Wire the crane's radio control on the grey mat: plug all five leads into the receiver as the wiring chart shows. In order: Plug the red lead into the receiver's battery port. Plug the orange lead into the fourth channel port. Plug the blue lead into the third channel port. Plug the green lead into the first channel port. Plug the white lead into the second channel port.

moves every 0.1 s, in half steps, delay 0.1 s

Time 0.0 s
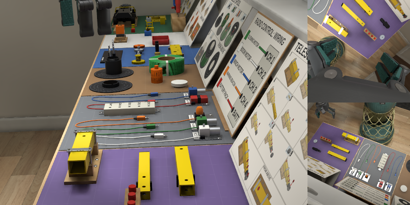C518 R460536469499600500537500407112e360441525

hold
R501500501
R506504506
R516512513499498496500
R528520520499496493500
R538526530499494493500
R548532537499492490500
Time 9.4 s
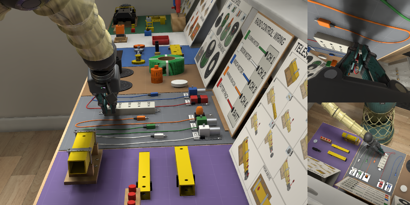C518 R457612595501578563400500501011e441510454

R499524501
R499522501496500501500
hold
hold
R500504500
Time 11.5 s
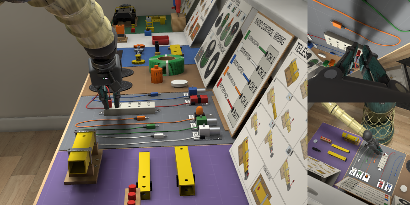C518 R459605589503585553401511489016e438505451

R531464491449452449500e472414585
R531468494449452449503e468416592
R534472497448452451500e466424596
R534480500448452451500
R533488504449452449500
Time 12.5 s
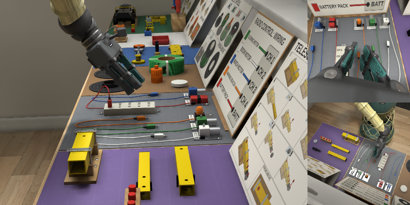C518 R476595587568573498483513402019e419472503

R513528501476478476500
R508528500489488489500
R504516499
hold
hold
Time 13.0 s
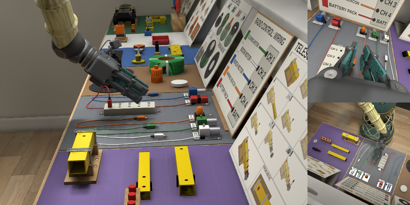C518 R479601587578562499498500400019e419473511

R499500501
hold
R500506500
R500518500499498499500
R500532500499496499500
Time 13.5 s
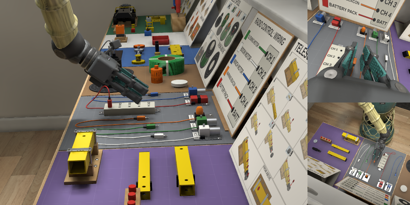C518 R478602587578562499499500400019e419475512

R499542499500496500500
R499540499
R501534499
R500526500
R500516500
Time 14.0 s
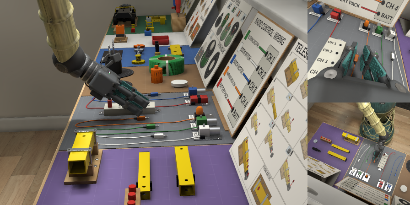C518 R479612587579562501501500400019e423480515

R500506500
hold
R499502501500500500481
hold
hold
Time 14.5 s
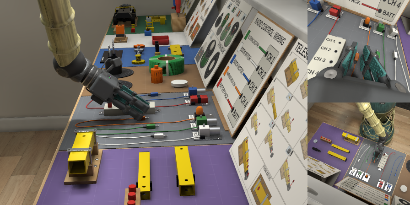C518 R478614587579562501501500400012e424481516

hold
hold
hold
R499482499e497492486
R499462499504504504500
R500448497518518518500
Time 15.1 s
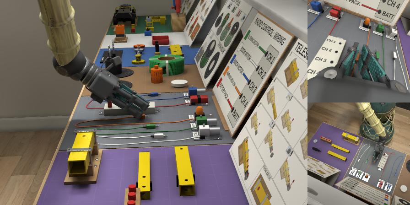C518 R478610587578563501500501400011e423479513

R503444494534534534500
R503452492544542544500
R500460492550548549500
R494468494550550552500
R490472499551550554500
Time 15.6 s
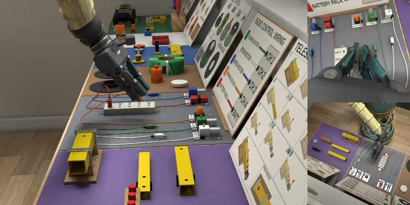C518 R478598585549587505455530416011e427480486

R484478501553550552500
R479482504553552552500
R470492510553550552500
R465502519553550552500
R463518520553550552500
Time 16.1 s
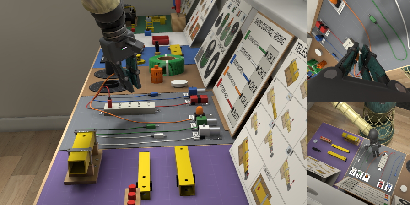C518 R471594588513593535410526464011e435495460

R463532523551548551500
R469544526543540542500
R475552526531528531500
R485546521517516517500
R492536514
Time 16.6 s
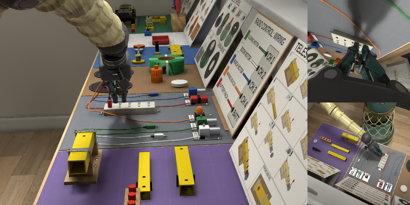C518 R464605594500579561400500500011e440510451

R496520507
hold
hold
hold
R499506501
R499512501
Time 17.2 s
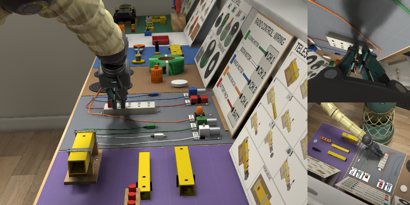C518 R464608595500579562400500501011e441511453

R500514500
R500516500
R500518500
R500520500
R500522500
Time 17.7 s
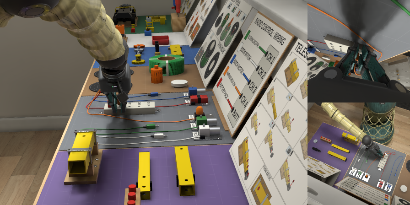C518 R464611595500578562400500500011e442513453

R499524501
R499522501
hold
hold
R500506500
R500498500
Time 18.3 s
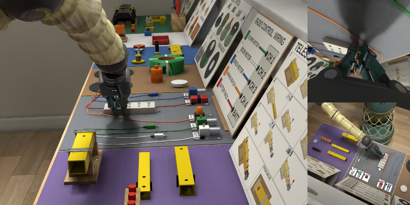C518 R464613595500578563400500501011e442514453

R500496500
hold
hold
R499498499500500500510
R499498499500500500505
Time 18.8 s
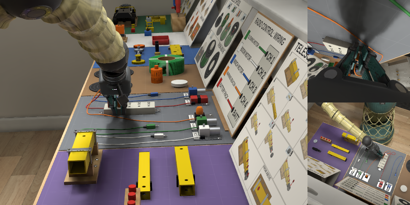C518 R464613595500579562400500500012e442513454

hold
hold
hold
hold
R500490497
R503476489e491488486
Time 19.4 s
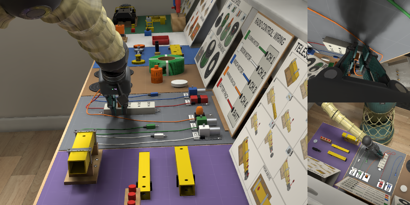C518 R464613595500579562400500500016e442513453

R513460493496494493500
R525446511484482482500
R535446532473470470500
R538456547463460461500
R537470551459456453500
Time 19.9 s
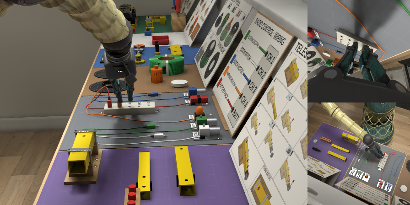C518 R469602596503584553402512487016e440507458

R536476555457454452500
R531480556457454452500
R528484559457452449500e469446633
R526488562457452449503e462450634
R523490565457452449500
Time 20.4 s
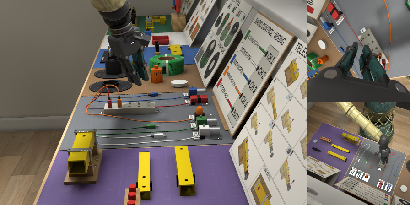C518 R479595612529593522434536434016e434491497

R523494562457452449500
R520498562457452449500
R516502564457452449500
R513508564457452449500
R513514561462458453500
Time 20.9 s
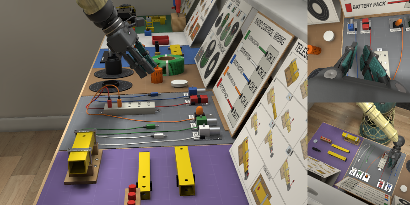C518 R485595629562578508487521403019e422486528

R514522559469464461500
R513526549479474473500
R510526532490488487500
R507520516497496494500
hold
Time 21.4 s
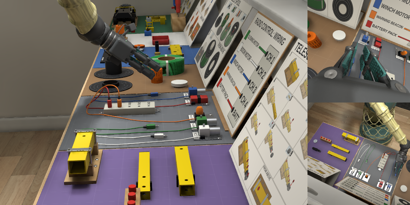C518 R488601641578562510513501401019e417491544

hold
R500498500
hold
R500508500
R499518501
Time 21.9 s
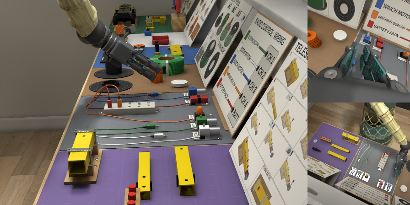C518 R489601642578562511513501401019e417491545

R499530501
R501540501
R500542500
R499536501
R497526500
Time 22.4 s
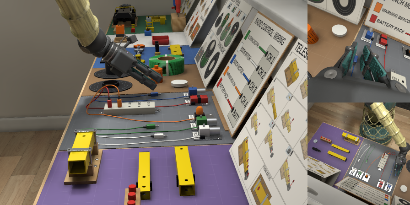C518 R489610642578562511513501401019e419497548

R500516500
R500506500
R500502500
R499500499500500500481
hold
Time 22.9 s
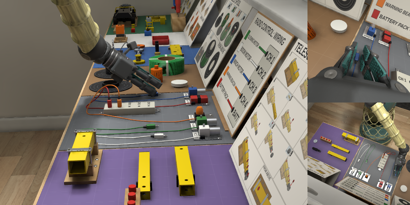C518 R489614642578561511513500401018e419498549

R500500500
hold
hold
hold
R499482499
R497462494501502504500
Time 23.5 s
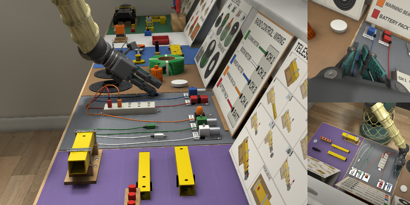C518 R489613642578562511513500401011e419497548

R497442480513514516500
R497436469524528527500
R500442458534538539500
R496456451540546548500
R493468445543548551500
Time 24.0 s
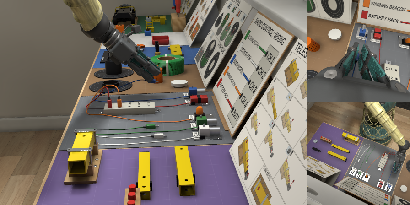C518 R488599634564576508488521403011e425490528

R490476442544550552500
R487484439544550552500
R483490438543548551500
R479496436544548549500
R476500436544548549500
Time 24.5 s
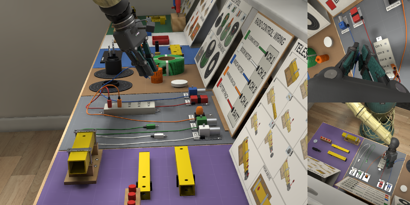C518 R484594618530593521434537434011e437495495

R474508438543548551500e526544368
R472516441544548552500e519550370
R469522441543548551500e515558368
R466528441541546547500e509562374
R469540449533534538500e505556401
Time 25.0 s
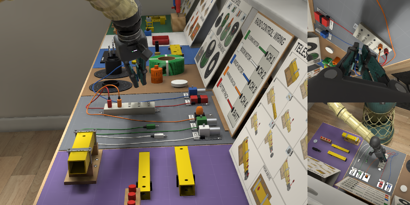C518 R476597602505586551402515485011e441508461

R472552460523522525500e503548429
R482550479511512514500
R491536494
R497518500
hold
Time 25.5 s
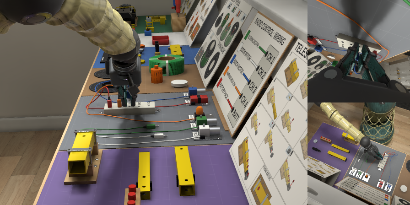C518 R471608595500578562400499500011e443515452

hold
hold
R499506501
R499510501
R500514500
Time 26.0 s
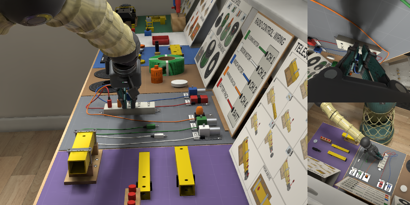C518 R471608595500579562400500500011e443516452

R500516500
R500518500
R499520501
R499522501
R500524503
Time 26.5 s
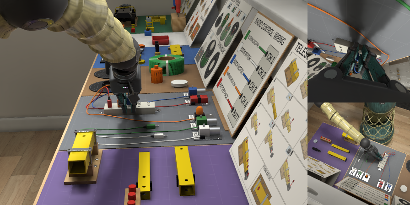C518 R471612595500578563400500500011e443518452

R500524503
hold
hold
R500506500
R500498500
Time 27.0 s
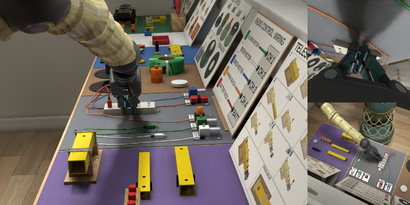C518 R471613595500578563400500500011e444518452

R499496501
hold
hold
R500498500500500500510
R500498500500500500505
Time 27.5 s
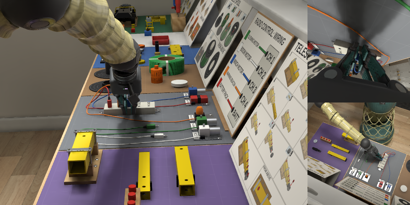C518 R471613595500579562400500500011e443517453

hold
hold
R500492494
R500478483
R504464470493492490500
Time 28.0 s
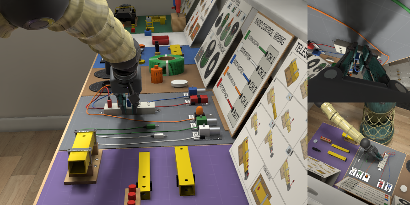C518 R471611593500579562400500501016e443517451

R513454459479476476500
R517454460465462465500e477434514
R520458466455454455500e476420541
R523462472450450448500e475416554
R523468472449448446500e472418559
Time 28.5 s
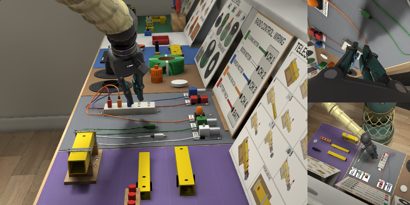C518 R476599583513592536412528462016e437500455

R521472473449448446503e468420564
R521478476449450446500
R520482477449448446500
R518490479449448446500
R515500479449448446500
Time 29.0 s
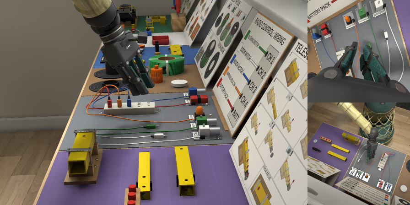C518 R482594576549587509460531414019e428481471

R513508482450448445500
R511514483455454449500
R507522484462462459500
R506528486473472470500
R506530486486486486500e513514516
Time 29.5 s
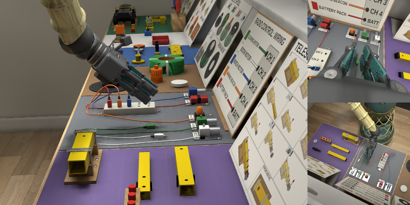C518 R485598572576565506503505400019e423474484

R504522490494496494500
R501510496
hold
hold
hold
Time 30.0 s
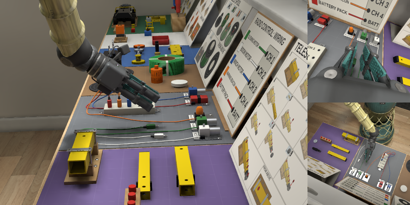C518 R485601570578562506507500400019e425477486

R500514500500496500500
R497526500500494500500
R499538499500496500500
R499542499500496500500
R499540501
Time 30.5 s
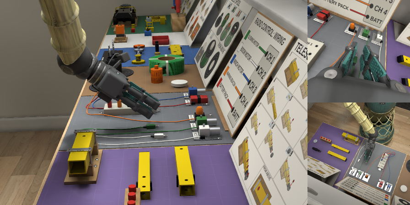C518 R485609570578562509511500401019e429481487

R499532501
R499520501
R500510500
hold
R500502500500500500481
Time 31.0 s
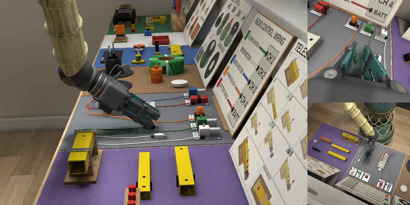C518 R485614570578562509511500401019e431484489

R499500501
Re501504496
hold
hold
hold
